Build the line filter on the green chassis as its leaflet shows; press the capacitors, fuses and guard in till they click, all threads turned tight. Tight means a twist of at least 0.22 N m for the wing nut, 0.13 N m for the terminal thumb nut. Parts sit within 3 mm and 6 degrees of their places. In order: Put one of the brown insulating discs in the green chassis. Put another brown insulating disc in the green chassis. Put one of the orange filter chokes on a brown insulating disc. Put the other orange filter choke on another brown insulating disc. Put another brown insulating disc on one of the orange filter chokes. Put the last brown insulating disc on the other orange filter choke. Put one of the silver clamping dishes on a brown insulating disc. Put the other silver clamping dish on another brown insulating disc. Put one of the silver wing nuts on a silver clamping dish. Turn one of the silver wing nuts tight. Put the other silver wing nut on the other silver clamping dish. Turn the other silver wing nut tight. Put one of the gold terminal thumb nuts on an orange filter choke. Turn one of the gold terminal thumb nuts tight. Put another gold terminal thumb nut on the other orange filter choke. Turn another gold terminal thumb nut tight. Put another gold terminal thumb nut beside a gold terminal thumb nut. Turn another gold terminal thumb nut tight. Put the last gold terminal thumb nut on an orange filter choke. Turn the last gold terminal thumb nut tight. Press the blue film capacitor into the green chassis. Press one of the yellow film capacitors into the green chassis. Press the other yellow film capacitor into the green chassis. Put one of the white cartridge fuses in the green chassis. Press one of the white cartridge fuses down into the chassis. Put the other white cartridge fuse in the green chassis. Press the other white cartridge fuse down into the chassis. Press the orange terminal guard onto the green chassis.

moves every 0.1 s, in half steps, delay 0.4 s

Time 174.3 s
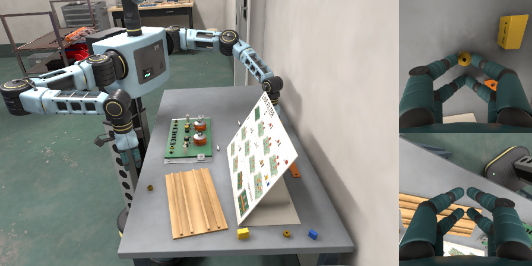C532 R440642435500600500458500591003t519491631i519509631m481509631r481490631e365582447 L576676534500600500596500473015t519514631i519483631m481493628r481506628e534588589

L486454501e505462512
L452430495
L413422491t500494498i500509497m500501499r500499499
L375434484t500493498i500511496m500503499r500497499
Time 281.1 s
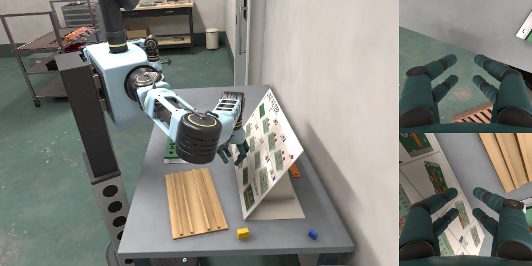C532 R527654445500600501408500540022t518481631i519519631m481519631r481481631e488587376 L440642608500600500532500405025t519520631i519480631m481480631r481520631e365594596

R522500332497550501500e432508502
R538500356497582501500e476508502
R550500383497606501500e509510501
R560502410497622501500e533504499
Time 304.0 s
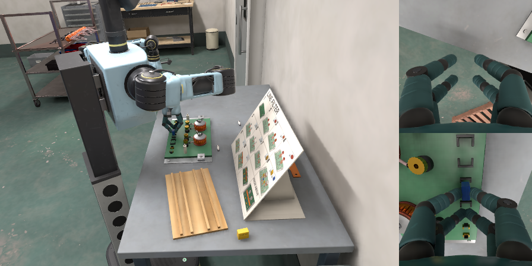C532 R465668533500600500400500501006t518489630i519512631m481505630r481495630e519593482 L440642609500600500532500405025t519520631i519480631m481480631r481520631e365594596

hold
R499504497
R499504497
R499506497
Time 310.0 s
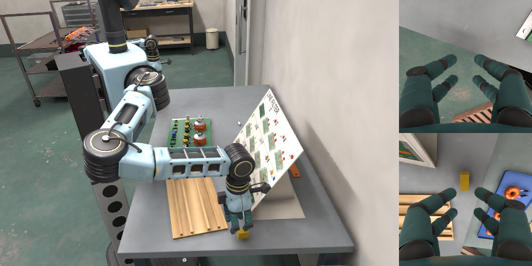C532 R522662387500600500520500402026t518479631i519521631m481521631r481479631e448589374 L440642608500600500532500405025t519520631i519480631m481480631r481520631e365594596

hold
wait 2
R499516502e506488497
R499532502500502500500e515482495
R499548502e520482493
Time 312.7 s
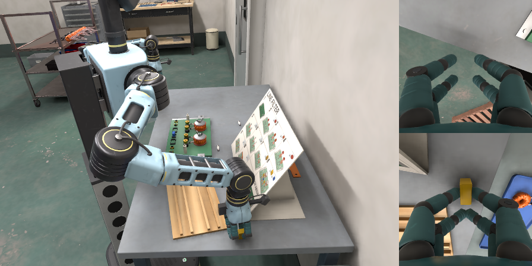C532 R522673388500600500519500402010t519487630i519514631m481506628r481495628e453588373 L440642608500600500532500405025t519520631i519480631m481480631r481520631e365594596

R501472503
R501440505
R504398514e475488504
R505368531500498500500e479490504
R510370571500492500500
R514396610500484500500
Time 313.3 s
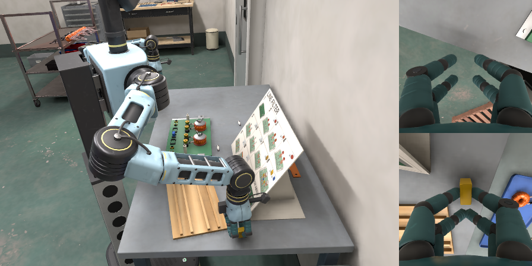C532 R522669388500600500519500402010t519487630i519514631m481506628r481495628e452586373 L440642608500600500532500405025t519520631i519480631m481480631r481520631e365594596

R516438646501478503500e577498487
R517470665501476503500e613500490
R516490674502474501500e638500498
R513498679502472501500e661502514
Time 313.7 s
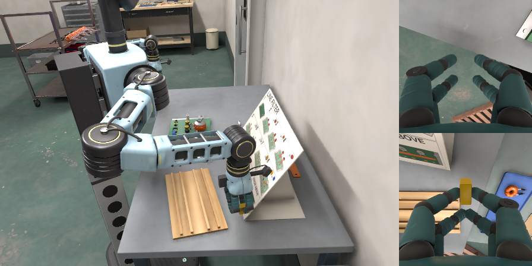C532 R524648398501600500523499403010t519487630i519514631m481506628r481495628e452585373 L440642608500600500532500405025t519520631i519480631m481480631r481520631e365593596

R506498680502468501500
R497498679502462501500
R482498677503456499500
R466500677503448499500
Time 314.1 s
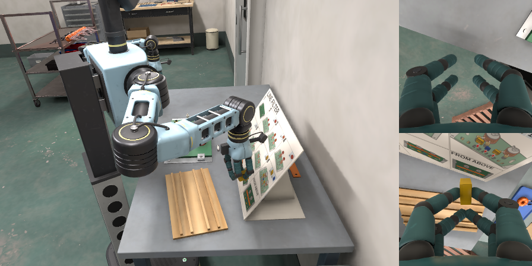C532 R527645427500600499537499407010t519487630i519514631m481506628r481495628e473585373 L440642608500600500532500405025t519520631i519480631m481480631r481520631e365594596

R444498671503440499500
R425498663503432499500
R406500651503428502500e619492653
R391500642503426502500e597492666
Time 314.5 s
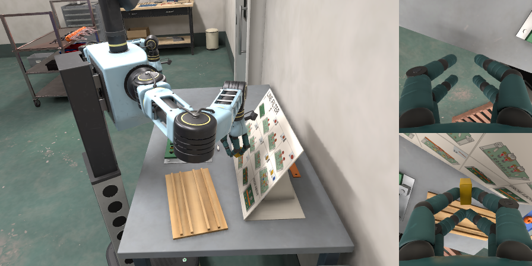C532 R525645457500600499558499419010t519487630i519514631m481506628r481495628e504583384 L441642608500600500532500405025t519520631i519480631m481480631r481520631e365593596

R376500629503430502500e578492680
R364500617502434501500
R353498604502442501500
R347504591502448501500
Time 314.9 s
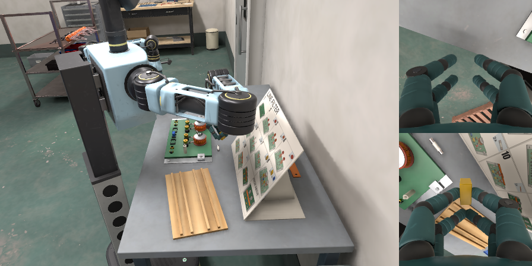C532 R512645484501600499586499448010t519487630i519514631m481506628r481495628e526581410 L440642609500600500532500405025t519520631i519480631m481480631r481520631e365593596

R349528576503458502500
R360560561503466502500
R388592541503476502500
R418608521
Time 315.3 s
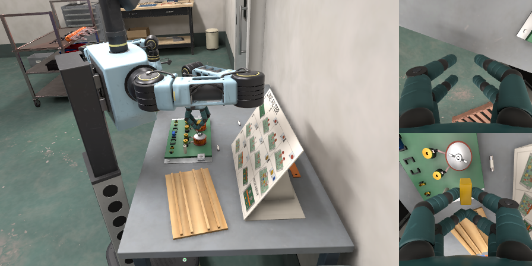C532 R488645503501600499598498482010t519487630i519514631m481506628r481495628e534581443 L440642609500600500532500405025t519520631i519480631m481480631r481520631e365594596

R450594506503494502500
R472568500
R488538497
hold
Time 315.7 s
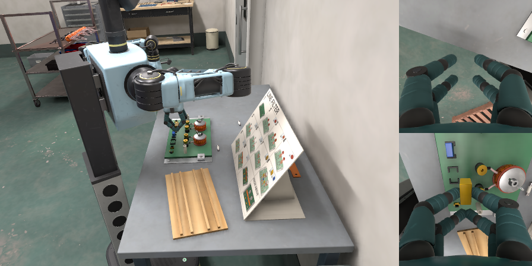C532 R468658512501600499600499498010t519487630i519514631m481506628r481495628e528590467 L440643609500600500532500405025t519520631i519480631m481480631r481520631e365594596

hold
hold
hold
hold
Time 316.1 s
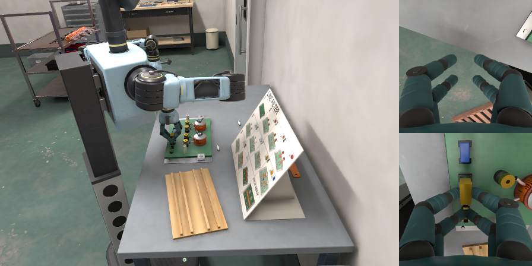C532 R465667512501600500600499499010t519487630i519514631m481506628r481495628e526595470 L440642609500600500532500405025t519520631i519480631m481480631r481520631e365594596

hold
R498498496
hold
Ri500477488
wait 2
R502502497
R502506497500498500500
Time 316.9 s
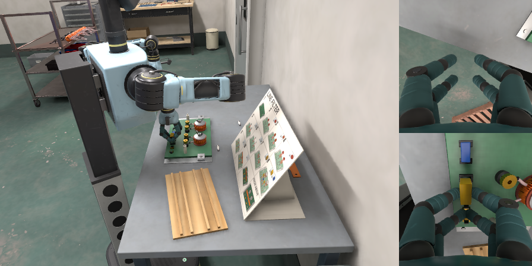C532 R464667512500600500600500499010t519487630i519514631m481506628r481495628e526595470 L440642609500600500532500405025t519520631i519480631m481480631r481520631e365594596

R502508497
hold
R499504497
R499504497
R499504497
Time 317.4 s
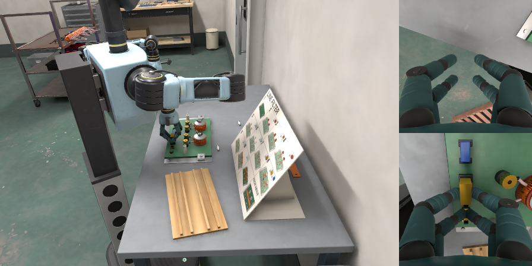C532 R465668512500600500600500499010t519487630i519514631m481506628r481495628e526595470 L440642609500600500532500405025t519520631i519480631m481480631r481520631e365594596

R499504497
hold
hold
hold
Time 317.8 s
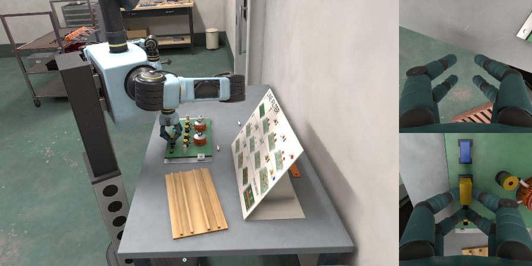C532 R465668512500600500600500500010t519487630i519513631m481506628r481495628e526595470 L440642609500600500532500405025t519520631i519480631m481480631r481520631e365594596

R499506497
R499510497
R499514497
R499516497
R499518497
R501518498
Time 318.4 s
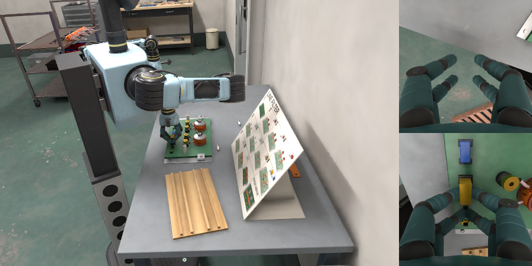C532 R465669512500600500600500500010t519487630i519513631m481506628r481495628e526596470 L440642609500600500532500405025t519520631i519480631m481480631r481520631e365594596

hold
hold
R500504496t500510496i500482492m500490495r500510494
R500500496t500503499i500494498m500497498r500504498
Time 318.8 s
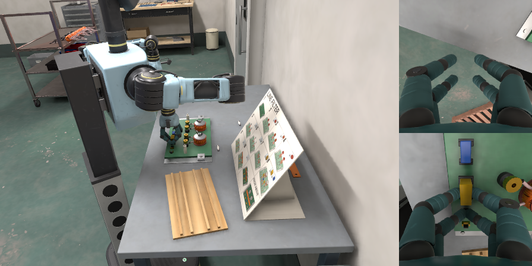C532 R465670512500600501600500500010t519488630i519514630m481506628r481495628e526597470 L440642609500600500532500405025t519520631i519480631m481480631r481520631e365594596

R500498496t500499500i500501500m500501500r500499500
R502494497t500497500i500503500m500503500r500497500
R506472497t500496500i500505500m500504500r500495500
R518448492500502500500t500494500i500506500m500508501r500490501
R557426485500506500500t500494500i500503500m500509502r500490502
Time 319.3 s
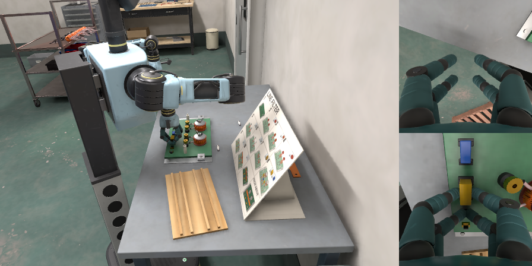C532 R465670512500600501600500500012t519486630i519515631m481507628r481494628e526596470 L440643609500600500532500405025t519520631i519480631m481480631r481520631e365594596

R601422474500510500500t500497500m500508502r500492502
R639432465500514500500t500500501r500495502
R659446459498514499500m500503501r500497501
R667458457498516499500m500502501
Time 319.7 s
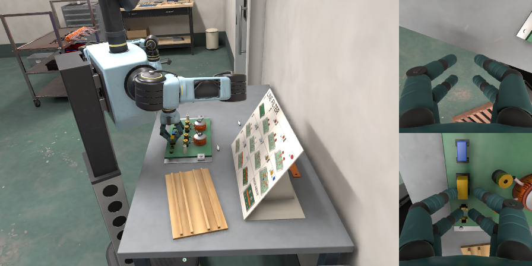C532 R468663511500600501600500499024t519480630i519520631m481514629r481486629e528592466 L440642609500600500532500405025t519520631i519480631m481480631r481520631e365594596

R669464453498516499500t500501500
R663464440498518499500r500499500
R653462421498518499500
R633460392499520497500e456480361
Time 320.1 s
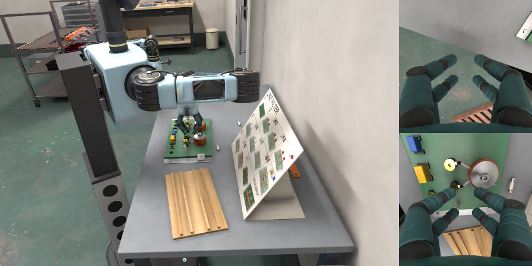C532 R493653505500600500600500491024t519479631i519520631m481519631r481481631e534583442 L440642609500600500532500405025t519520631i519480631m481480631r481520631e365594596

R610458368499522497500e439486355
R582458349499522497500e418494347
R557458336498522499500
R533460329498520499500
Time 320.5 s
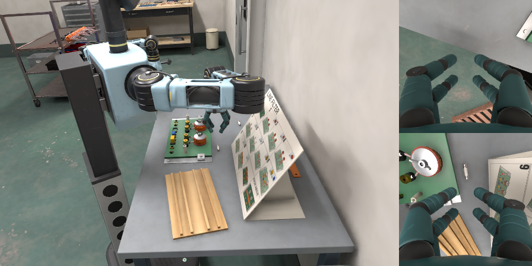C532 R520647493500600500598500480024t519480631i519520631m481520631r481480631e530580418 L440643609500600500532500405025t519520631i519480631m481480631r481520631e365594596

R514462325498520499500
R499466323497518501500
R488466323497518501500
R478468325497518501500e332538438
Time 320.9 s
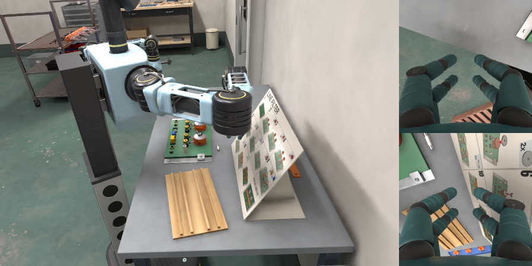C532 R531640467500600501595500468024t519480631i519520631m481520631r481480631e513580392 L440642608500600500532500405025t519520631i519480631m481480631r481520631e365594596

R474470331497516501500e339540459
R473476357497514501500e366530479
R479482390496510502500e404506490
R485488435e446492496
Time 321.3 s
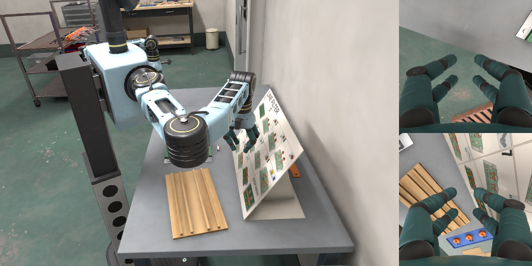C532 R531634437501600502591500458024t519480631i519520631m481520631r481480631e485586375 L440642608500600500532500405025t519520631i519480631m481480631r481520631e365594596

hold
R498500492
hold
R501500498498502499500
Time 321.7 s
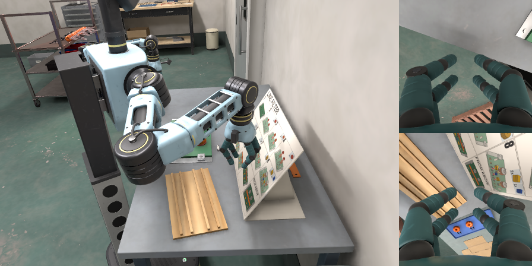C532 R527630417501600502588500452024t519480631i519520631m481520631r481480631e466589372 L440642608500600500532500405025t519520631i519480631m481480631r481520631e365593596

hold
hold
hold
R498500499 B500502495
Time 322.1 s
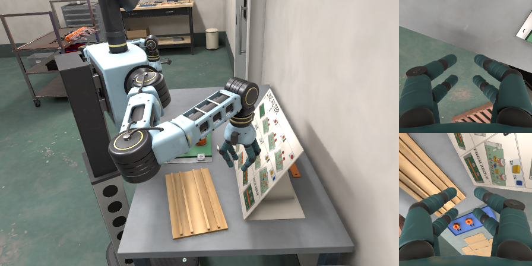C532 R527630416500600501588500452024t519480631i519520631m481520631r481480631e465589372 L440642608500600500532500405025t519520631i519480631m481480631r481520631e365594596

B500506487
B500511476
B500515466
B501519457
B501523448
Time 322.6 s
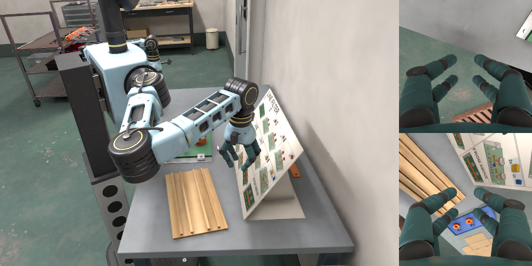C532 R526630415500600500587500450024t519480631i519520631m481520631r481480631e463589373 L441642608500600500532500405025t519520631i519480631m481480631r481520631e366594598

B502527440
B502530433
B502532427
B502534422
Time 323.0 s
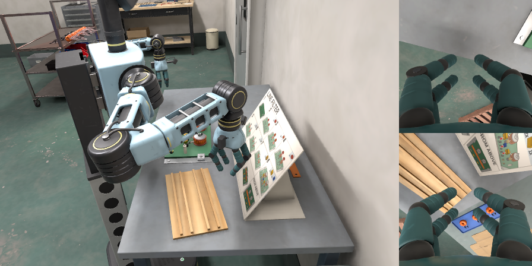C532 R515630410501600500581500442024t519480631i519520631m481520631r481480631e446589375 L451642612500600500522500402025t519520631i519480631m481480631r481520631e377594610

B503536418
B503538416
B503538415
B503538415
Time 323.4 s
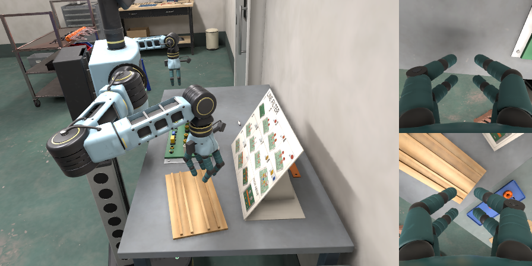C532 R494630405501600500568500427024t519480631i519520631m481520631r481480631e418589385 L471642615500600500502500400025t519520631i519480631m481480631r481520631e399594629

B503537416
B502536419
B502534422
B502532427
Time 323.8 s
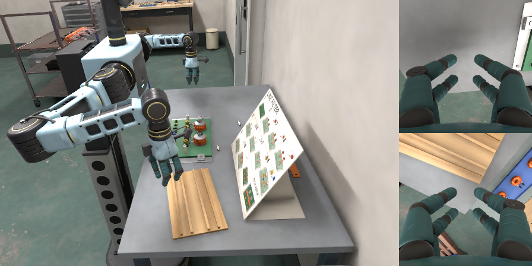C532 R467630405501600500549500413024t519480631i519520631m481520631r481480631e389589403 L495642614500600500478500402025t519520631i519480631m481480631r481520631e429594645

B502529433
B502526441
B501523449
B501519457
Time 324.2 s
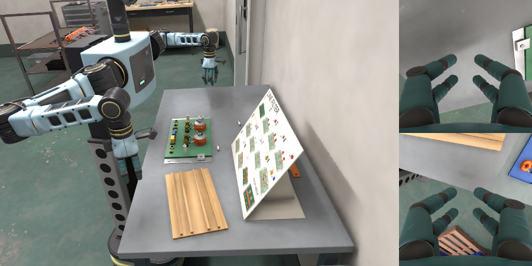C532 R442630410501600500527500404024t519480631i519520631m481520631r481480631e366589426 L517642608500600500456500410025t519520631i519480631m481480631r481520631e459594652

B500515466
B500510476
B500506487
hold
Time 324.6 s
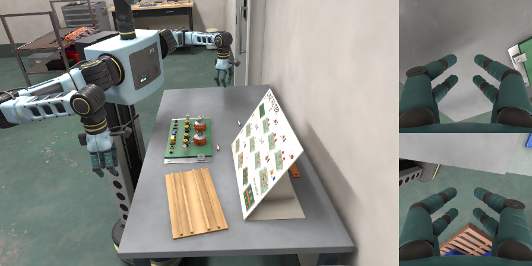C532 R426630417500600500511500401024t519480631i519520631m481520631r481480631e354589444 L532642600500600500442500418025t519520631i519480631m481480631r481520631e480594654

hold
hold
hold
hold
